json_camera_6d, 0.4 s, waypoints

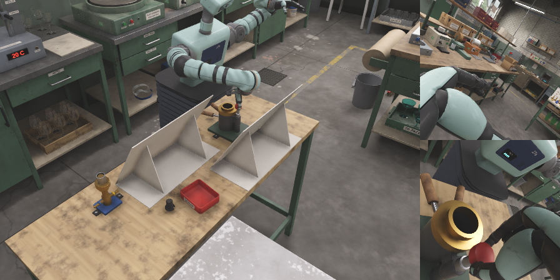R 123 -151 1562, 0 78 63, -13 -63 77, 14, tips 12 20 104, 12 56 105, 6 38 53. L 425 -654 1817, 38 71 -59, -92 28 -26, 81, tips 13 10 103, 18 -89 104, 3 -89 105. Base. Camera 1000, 0 -79 -62
{"right": {"position": [0.123, -0.151, 1.562], "rotation": [-0.992, 0.079, -0.098, -0.126, -0.626, 0.770], "gripper": 0.014, "thumb": [0.012, 0.020, 0.104], "index": [0.012, 0.056, 0.105], "middle": [0.006, 0.038, 0.053]}, "left": {"position": [0.425, -0.654, 1.817], "rotation": [0.015, -0.643, -0.765, -0.924, 0.284, -0.256], "gripper": 0.081, "thumb": [0.013, 0.010, 0.103], "index": [0.018, -0.089, 0.104], "middle": [0.003, -0.089, 0.105]}, "base": [0.000, 0.000, 0.000]}

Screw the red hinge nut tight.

{"right": {"position": [0.123, -0.151, 1.562], "rotation": [-0.905, 0.265, -0.333, -0.425, -0.564, 0.708], "gripper": 0.018, "thumb": [0.012, 0.017, 0.104], "index": [0.012, 0.060, 0.106], "middle": [0.006, 0.038, 0.053]}, "left": {"position": [0.425, -0.655, 1.817], "rotation": [0.013, -0.643, -0.766, -0.924, 0.285, -0.255], "gripper": 0.081, "thumb": [0.013, 0.010, 0.103], "index": [0.018, -0.089, 0.104], "middle": [0.003, -0.089, 0.105]}, "base": [0.000, 0.000, 0.000]}
